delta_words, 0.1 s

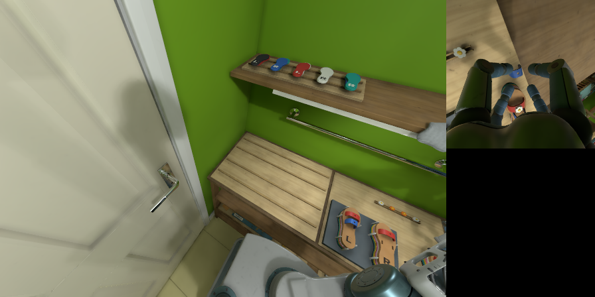R 873 656 69, 30 91 -27, -19 -22 -96, 48, tips 0 -34 158, 33 0 157, 0 34 158, -34 0 158. Base. Camera 1496, 0 77 64, 100 0 0

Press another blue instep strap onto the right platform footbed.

R right 4 down 19 near 4 tipaway 0 close 1t500501500i500500501m500500500r500500500 B500500500
